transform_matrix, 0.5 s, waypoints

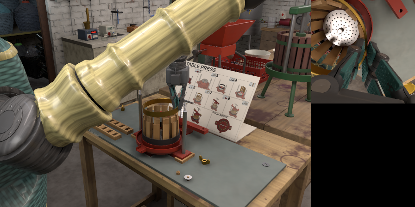R 705 -199 212, 1 -4 -100, 31 -95 4, 8. Base. Camera -211 -692 652, 77 50 -39, 54 -84 0
matrix: 0.950 0.312 0.012 0.705 0.313 -0.949 -0.035 -0.199 0.000 0.037 -0.999 0.212; gripper: 0.008
base: 0.000 0.000 0.000

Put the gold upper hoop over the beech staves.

matrix: 0.952 0.305 0.021 0.704 0.306 -0.950 -0.063 -0.197 0.001 0.066 -0.998 0.193; gripper: 0.023
